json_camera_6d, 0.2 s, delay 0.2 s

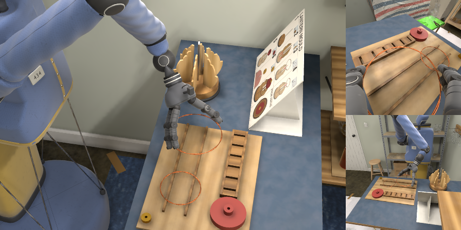R 77 59 1703, 40 91 9, -79 40 -46, 152, tips 0 -102 170, 15 95 174, -15 103 171. Base. Camera 1353, -1 -70 -71
{"arm": {"position": [0.077, 0.059, 1.703], "rotation": [0.457, -0.109, -0.883, -0.794, 0.397, -0.461], "gripper": 0.152, "thumb": [0.000, -0.102, 0.170], "index": [0.015, 0.095, 0.174], "middle": [-0.015, 0.103, 0.171]}, "base": [0.000, 0.000, 0.000]}

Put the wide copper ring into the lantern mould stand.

{"arm": {"position": [0.079, -0.024, 1.681], "rotation": [0.542, -0.169, -0.823, -0.681, 0.485, -0.548], "gripper": 0.152, "thumb": [0.000, -0.096, 0.173], "index": [0.015, 0.095, 0.174], "middle": [-0.015, 0.093, 0.175]}, "base": [0.000, 0.000, 0.000]}
